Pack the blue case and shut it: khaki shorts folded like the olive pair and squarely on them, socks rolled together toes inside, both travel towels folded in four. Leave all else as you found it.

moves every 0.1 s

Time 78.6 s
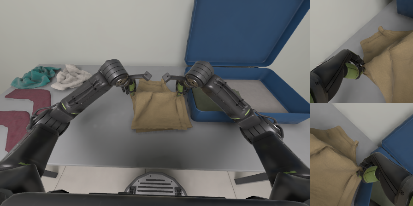C550 R528605355500600500497500600002t520541623i521561626m503557625r487553622l472554609e587592298 L468603356500600500502500400000t517455622i523441626m504443625r487449622l472447609e406588301 E501550

R502473499501502500500t498521491l501499500 L499476500
R502470499e498483511 L498473500e501483509
R502470499e501477512 L498472499500501501500e498477509
R502470499500501499500i500482493m501493497r500499500e503473512 L498471499e496474509
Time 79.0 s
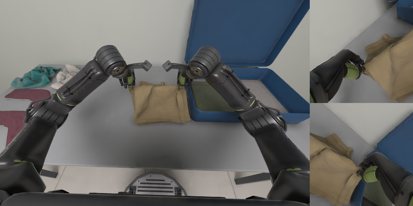C550 R527592355500600501498499600002t520542623i521561627m503557625r487552622l473553609e586585302 L468591356499600500501500400000t517455622i523441626m504443625r487449622l472447609e407581305 E501550

R502470499500502499500e504471511 L498471500e495472508
R502470499i499481493e504470509 L498471500500500500500e495471507
R502470498500502500500t498522490l500499500e504469508 L498470500500501500500e494470505
R502471498500502500500e504469507 L499470499e496470504
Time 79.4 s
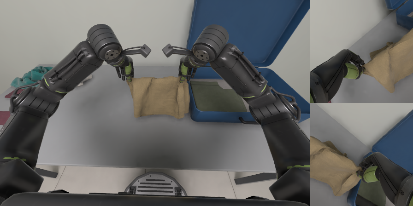C550 R528581355501600501500499600002t520541623i522561627m504557625r487551622l473553609e588573306 L468581356499600500499500400000t517455622i523441626m504443625r487449622l472447609e405569308 E501550

R502472498e503470505 L499470499e497471504
R502477499500501500500e502476504 L498476500500500500500e497476501
R502483499e501482502 L498482500e497483501
R501490499500501500500e501490501 L498490500e498491500
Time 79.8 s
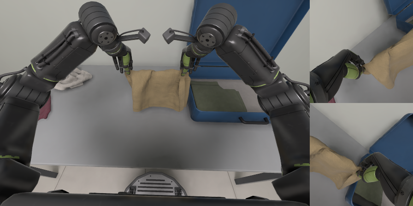C550 R528572355500600500502500600002t520541623i522561627m504557625r487551622l473552609e589563308 L468571356499600500499500400000t517455622i523441626m504443625r487449622l472447609e404559310 E501550

hold
R502498499
hold
hold
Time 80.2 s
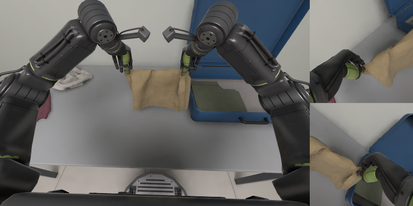C550 R528571355500600500502500600002t520541623i522561627m504557625r487551622l473552609e589562308 L468570356499600500499500400000t517455622i523441626m504443625r487449622l472447609e404558309 E501550

hold
hold
hold
L499498499
